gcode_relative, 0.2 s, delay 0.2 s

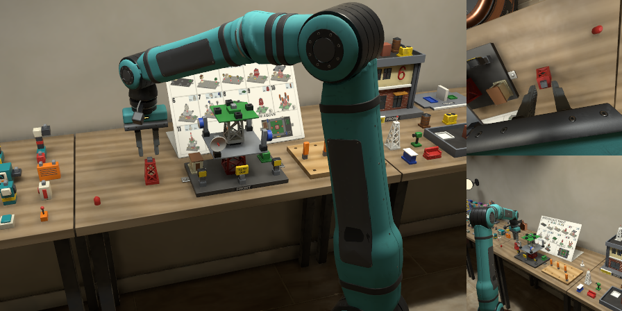R 564 425 98, 0 0 -100, -2 100 0, 30. Camera -605 434 707, 86 -18 -48, -20 -98 0

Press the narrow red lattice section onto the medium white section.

G91 G1 X0.2 Y0.0 Z-6.5 A0.0 B0.0 C0.3 S30.5
